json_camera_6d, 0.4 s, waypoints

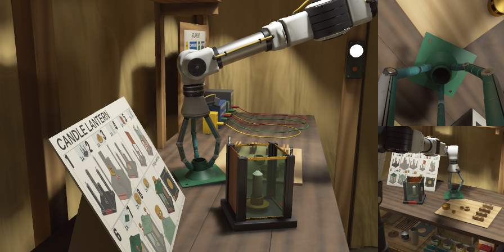R 29 110 1148, 8 97 24, 15 23 -96, 47, tips 0 -30 199, 26 16 199, -25 15 199. Camera 402, 0 -98 -22
{"arm": {"position": [0.029, 0.110, 1.148], "rotation": [0.986, -0.109, 0.124, 0.146, 0.232, -0.962], "gripper": 0.047, "thumb": [0.000, -0.030, 0.199], "index": [0.026, 0.016, 0.199], "middle": [-0.025, 0.015, 0.199]}}

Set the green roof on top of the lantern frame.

{"arm": {"position": [0.029, 0.109, 1.147], "rotation": [0.988, -0.106, 0.116, 0.138, 0.226, -0.964], "gripper": 0.028, "thumb": [0.000, -0.006, 0.191], "index": [-0.005, -0.003, 0.187], "middle": [0.006, -0.003, 0.188]}}
